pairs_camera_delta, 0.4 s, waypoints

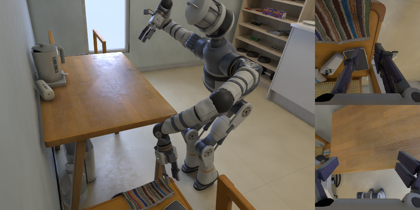R -72 -357 1268, -53 85 -3, -34 -17 92, 120. L 63 322 1028, 21 93 30, 83 -33 45, 32. Camera 1358, 8 -84 -53

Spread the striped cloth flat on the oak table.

R: position x=+0 y=+0 z=+0 grip=+1 | L: position x=-1 y=+58 z=+35
